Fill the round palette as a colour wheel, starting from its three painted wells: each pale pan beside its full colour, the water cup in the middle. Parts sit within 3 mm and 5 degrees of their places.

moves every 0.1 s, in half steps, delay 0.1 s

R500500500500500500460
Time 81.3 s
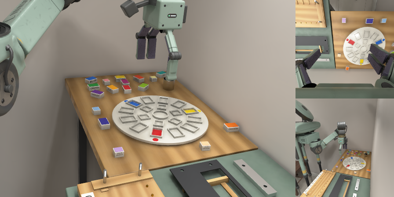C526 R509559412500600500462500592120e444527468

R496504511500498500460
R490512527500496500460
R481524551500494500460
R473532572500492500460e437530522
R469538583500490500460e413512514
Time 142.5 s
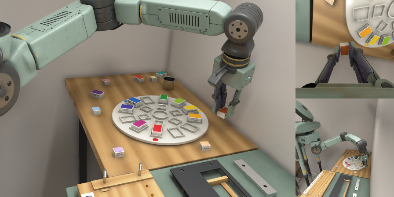C526 R557592438506596527426486566023e472539461

R478498494498438501500
R475500493500436500500
R475502493500438500500
R475500493500436500500
R475500493500436500500
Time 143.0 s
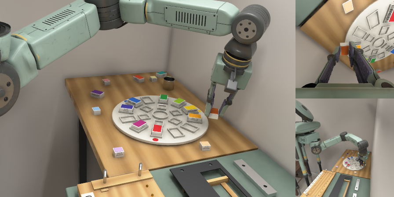C526 R551592437490596525402486513023e474537458

R474500495498436501500
R474500495498436501500
R474500495500436500500
R474502495500438500500
R475506496500440500500
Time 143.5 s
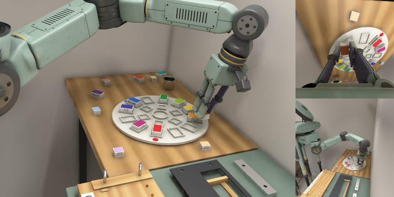C526 R543592435477596514412486454023e473537459

R476514498500446500500
R480518497500454500500
R489516498500472500500
R496512498
R499506498
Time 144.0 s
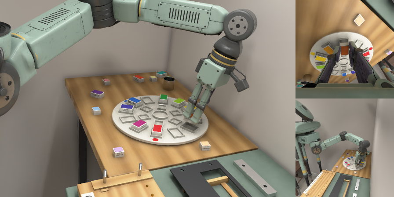C526 R538596434473596503441486421023e469538462

R500502500
hold
hold
R501510502497498500500
R501518502
R501520502
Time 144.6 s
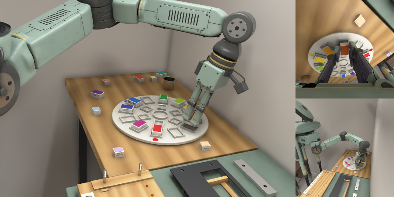C526 R538597434473596502442486420023e469539462

R500514500
R500510500
R500508500
hold
R500502500
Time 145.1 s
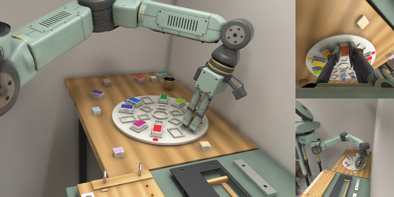C526 R538601434473596502442485420023e469540463

hold
hold
R500500500499500498510
R500500500499500498505
hold
hold
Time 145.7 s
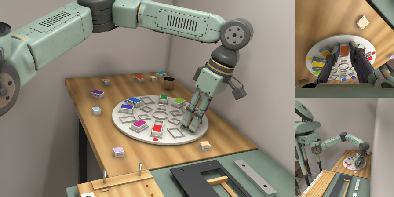C526 R538601434474597502442486420029e469540463

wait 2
R500478503
R499458508
R493454535500502497500
R489466563499504496520
R485478588500504493500
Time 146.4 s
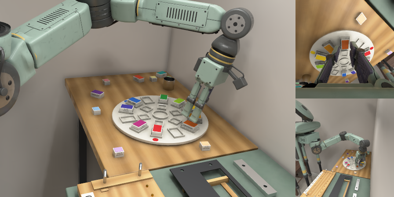C526 R537594437475597502441486420029e467537463

R482490600501504492500
R480496607501506492500
R481500606501506492500
R483500605501504492500
R481500606500504490500
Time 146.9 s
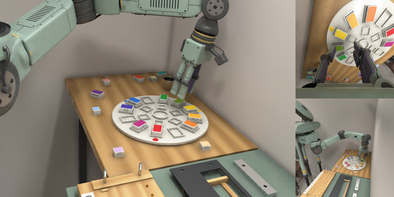C526 R533591464482598503437491423049e454538469

R480500604502506489500
R477500607503506490500
R477500604501506492500
R477500607500504490500
R478500605500504490500
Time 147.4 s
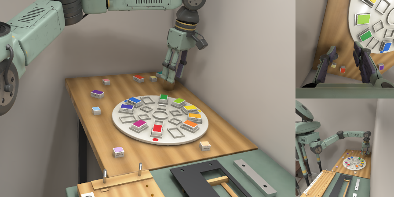C526 R527591493491600503432496426049e444540473

R478500605503506490500
R479508603503506490500
R483516605500504490500
R491526596501504492500
R500536577502504493500
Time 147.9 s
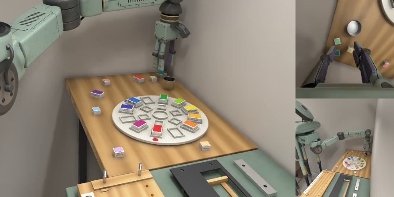C526 R521593522501600503429502430049e444545474

R503534545
R504524519
R505512504
hold
hold
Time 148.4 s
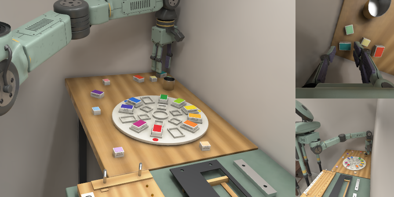C526 R521600534504600503428505431049e450550474

hold
R497510500
R497520500
R497520500
R500516500500502500484
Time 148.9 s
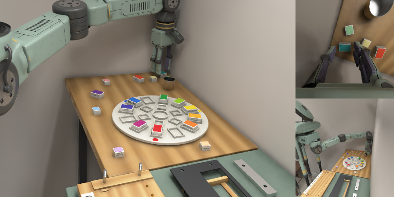C526 R520602534504600504428505431049e449551474

R500510500
R500504500
hold
hold
R500500500500500500494
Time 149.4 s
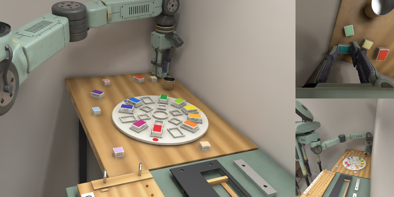C526 R520604534504600504427505431036e448552474

hold
hold
R500470500
R499440496500498500500
R492434476500486500500
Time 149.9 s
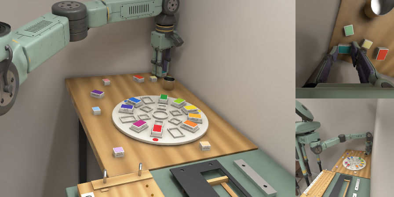C526 R520602534504600504427505431035e449551474

R484450452500474500500
R480470425499458498500
R480486403497446500500
R480496393497440500500
R481500390497438500500
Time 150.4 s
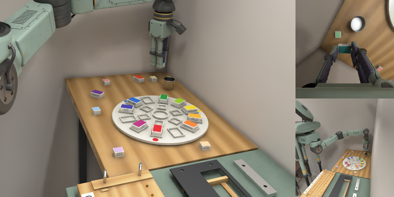C526 R517590518503600506451507413035e435543475

R479502391497438500500
R479502391497438500500e462484496
R476504391497438500500
R477510395498440501500
R481520407498448501500
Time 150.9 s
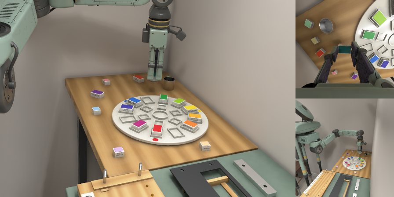C526 R511591489501600507507507400035e421537474

R486528423497458500500
R490526453497474500500
R496520481497488500500
hold
hold
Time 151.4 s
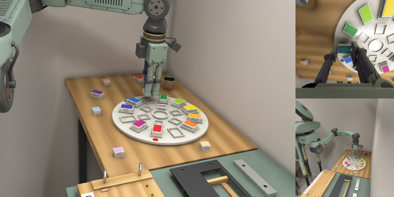C526 R507596472499600506538506408035e418535473

hold
R502510499500502500500
R502518499
R500520500502502499500
R500516500
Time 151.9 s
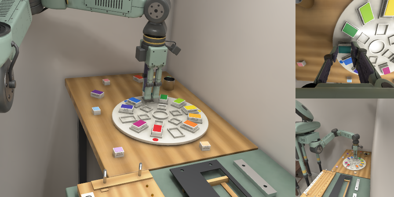C526 R508599472499600505538505408035e418536473

R500510500
R500506500
R501506502
R501504502
R500500500500500500500
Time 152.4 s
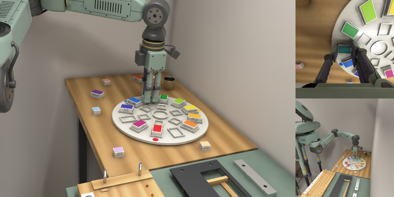C526 R507601472499600506538506408035e418537474

hold
R500500500500500500510
R500500500500500500505
hold
R500498500
hold
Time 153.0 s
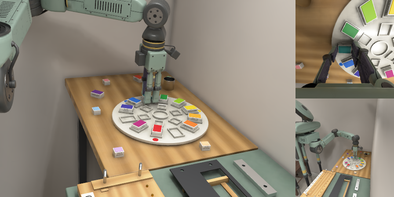C526 R507601472499600506538506408041e418537474

hold
hold
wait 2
R501484502
R500470507500498500500
R495466531500492500500
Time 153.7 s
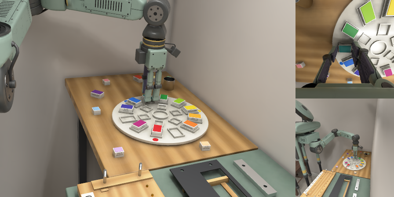C526 R508599472499600506538506408041e418536474

R489474556497488500508
R487484577497484500500
R485494591497480500500
R484498596497478500500
R484500596497480500500
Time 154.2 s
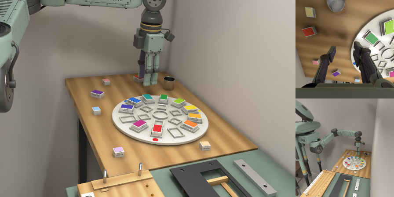C526 R504594491499600503551503414049e416536473

R484504596499480498500
R484510593499480498500
R486520582499482498500
R490526567499486498500
R494524542502490499500
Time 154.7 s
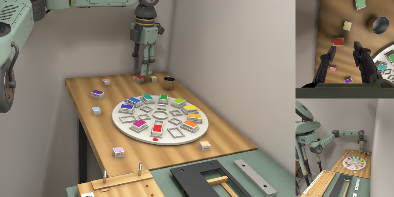C526 R500597515500600500565500424049e419540475

R499516516502496499500
R501508502
R500504500
hold
hold
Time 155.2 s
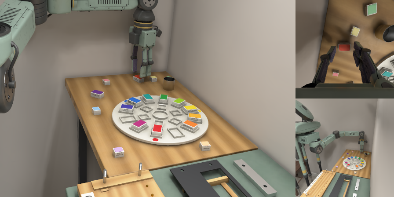C526 R500600519500600500568500426049e420543476

R499510498
R498520497
R496522498
R500516500500500500484
R500508500
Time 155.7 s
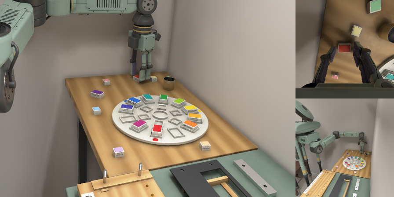C526 R499603518500600500568500426049e419544476

R500504500
hold
hold
R500500500500500500494
hold
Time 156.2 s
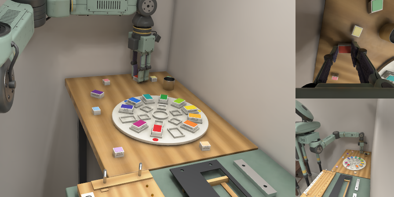C526 R499604518500600500568500426036e419545476

hold
hold
R500472500
R502446496
R506440478500502500500
R512456456500504500500
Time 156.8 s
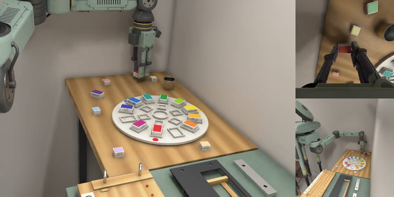C526 R499598518500600500568500426035e420542475

R522472432500508500500
R526486411500510500500
R528494400500512500500
R530500399500512500500
R530500399497510500500
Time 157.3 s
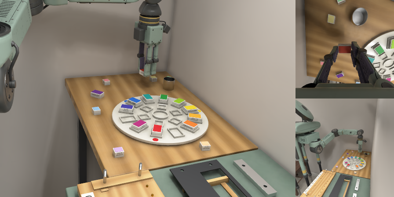C526 R505591498500600501562501421035e418536473

R530500399497510500500
R530500399497512500500
R529500401499512498500
R530500399500512500500e533500501
R528500400498510501500e542524509
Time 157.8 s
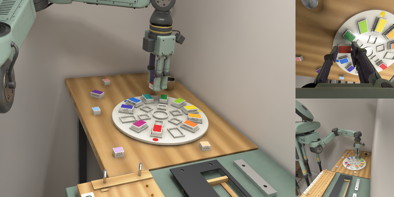C526 R513591470501600501553500415035e422533472

R530500399497510500500e548524507
R531502397499512498500
R530504399500512500500
R529508401500510500500
R526516414499510498500
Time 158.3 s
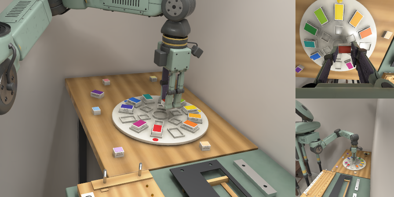C526 R521592443501600501543500410035e436534473

R519522431499508498500
R510520460
R505516484
hold
hold
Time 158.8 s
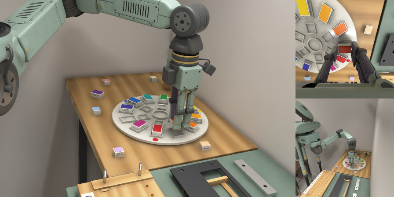C526 R526597427501600501539500408035e446534471

R500500500500502500500
hold
hold
R501510502
R501518502
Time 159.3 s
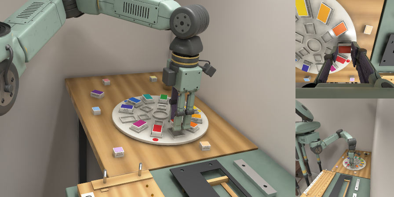C526 R526597427502600500538500407035e446535471

R500520500
R500514500
R500510500
R500508500500498500500
hold
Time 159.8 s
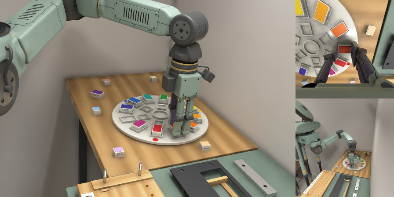C526 R526601427501600500538500407035e446536471

hold
R500500500500500500510
R500498500500500500505
hold
hold
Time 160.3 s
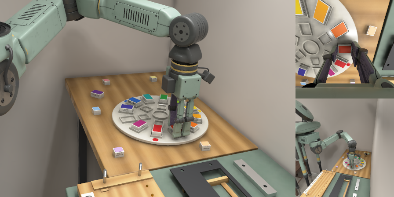C526 R526601427501600500538500408042e446537471

hold
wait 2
R498482501
R493466508500498500500
R473464525500490500500
R452472543500482500508
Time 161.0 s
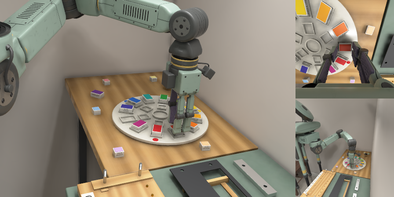C526 R525598428502600500539500408040e445535471

R434482561500474500500
R422490570498470501500
R419498572498470501500e398508503
R419500572500470503500e399508498
R420500574500468503500e403504490
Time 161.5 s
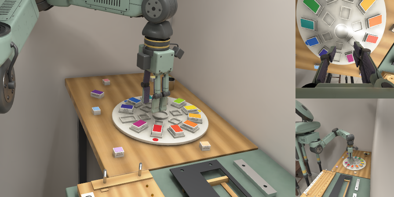C526 R507593444502600500560499420048e420534473

R419500575501468502500e402508485
R419502575501468502500e407508479
R417502573500468503500
R416504575500468503500
R422510570500470500500
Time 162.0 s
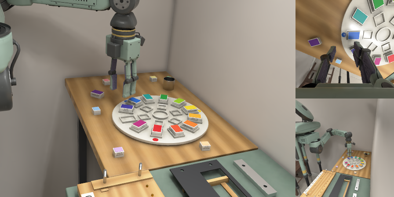C526 R485593464501600500581500442048e394536468

R432520563500474500500
R442528553501478502500
R468524531501488502500
R490518510
R500510503501498502500
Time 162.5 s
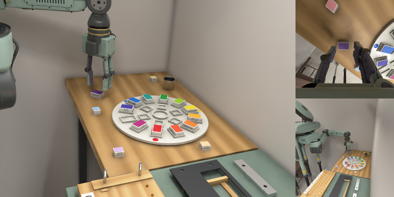C526 R468599479501600500592499460048e379540462

hold
R500500500500500500500
hold
R500502500
R499510498
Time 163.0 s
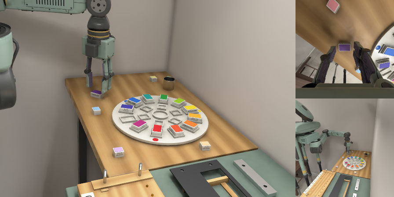C526 R468600480500600500592500461048e379540462

R498518497
R499518498
R502514499500502500484
R500510500
R500506500
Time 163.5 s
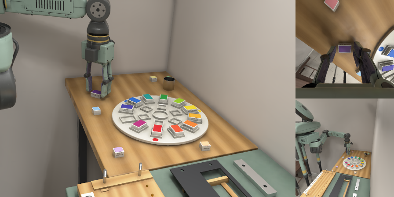C526 R468604479500600500592500460047e379542462

hold
R500500500500500500494
hold
hold
R500474500
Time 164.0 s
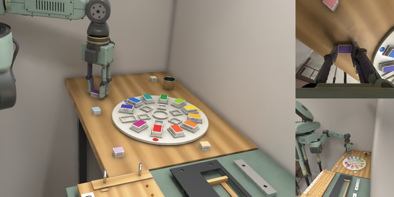C526 R468604479500600500592500460035e379542462

R502450496500498500500
R511448482500488500500
R525458464500478500500
R539476441500468500500e533472508
R551488425500458500500e544494522
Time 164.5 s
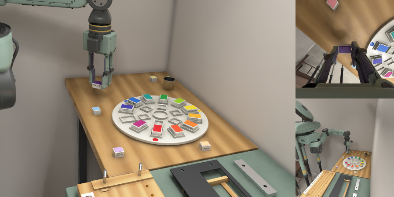C526 R470594475500600500595500468035e381535461

R558496417500452500500e556500528
R557500416500450500500e563506531
R559502414500450500500e569500529
R557506418499452498500e576508529
R549514429499456498500e571504522
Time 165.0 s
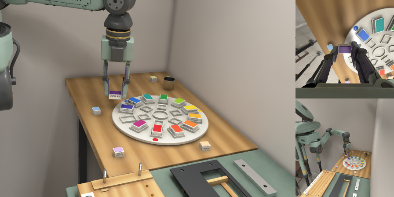C526 R485593453500600501599500511035e397534468

R539520441500464500500e558492512
R524516465500478500500
R509512486499492498500
hold
R500502500
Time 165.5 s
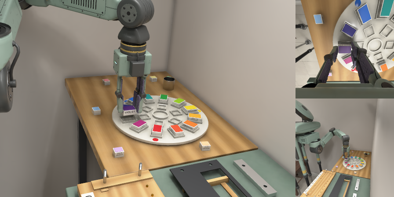C526 R494597440499600501593500537035e410533471

hold
hold
R500510500500498500500
R500518500
R500520500
R501516502
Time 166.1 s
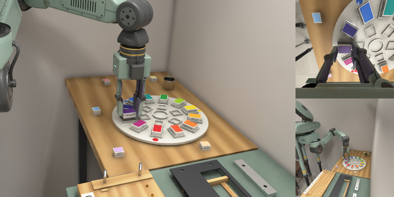C526 R494599440500600501593500538035e410534472

R500510500
R500506500
hold
R500502500
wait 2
R500500500500500500510
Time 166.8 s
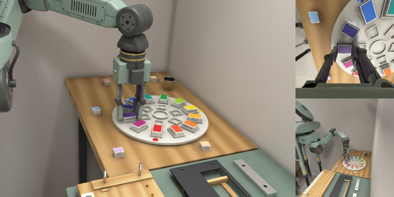C526 R494602440500600501593500538035e410535472

R500500500500500500505
hold
hold
hold
hold
R501478502
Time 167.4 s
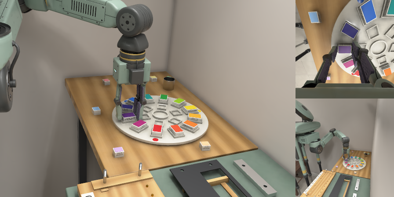C526 R494602440500600501593500538040e410535472

R503456508500498500500
R512456533500492500500
R524466559497488500492
R533478582495484496500
R537490597496480495500
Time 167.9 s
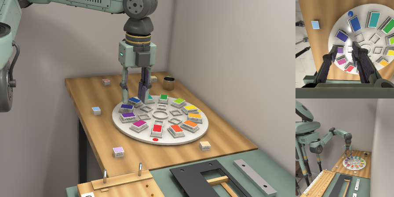C526 R498592450501600499590500544038e410532471

R539498600496478495500
R540500602496478495500
R539500600496480495500e528522511
R539500600496480495500
R542502604499478496500
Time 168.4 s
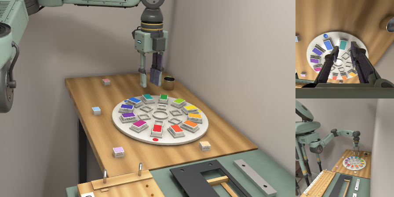C526 R509591477505600495579499561033e415537473

R542502604499478496500
R539500600498478494500
R540502602500478493500
R540508602500478493500
R540516598501480494500
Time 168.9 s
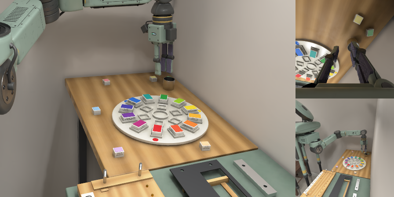C526 R520591505511599493565498576033e428541475

R537526590501482494500
R529534570501486494500
R518534544500490497500
R509526518
R504512505
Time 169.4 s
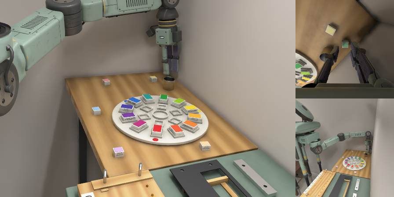C526 R527599523515599493555498584033e445548475

R500504500
hold
hold
R500510500
R499520498
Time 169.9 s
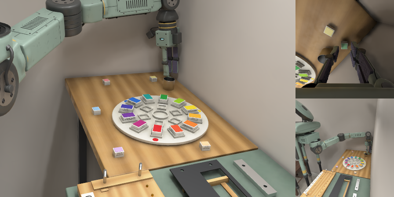C526 R527600524515599494555497584033e445549475

R499522498
R500516500502500499484
R498508501
R498504501
hold
